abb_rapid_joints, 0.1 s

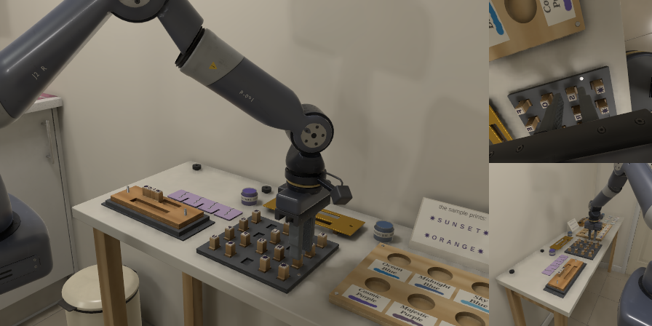R joints 39 60 65 0 55 44, 498 -350 49, 0 0 -100, -99 -14 0, 26. Torso joints 547. Camera -95 -801 493, 66 66 -36, 71 -70 1
MoveAbsJ [38.6,60.2,64.5,-0.1,55.2,43.5], vmax, fine, tool0;
g_MoveTo 25.5;
Set_torso [546.7];

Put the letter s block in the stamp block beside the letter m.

MoveAbsJ [38.6,61.6,64.8,-0.2,53.4,43.7], vmax, fine, tool0;
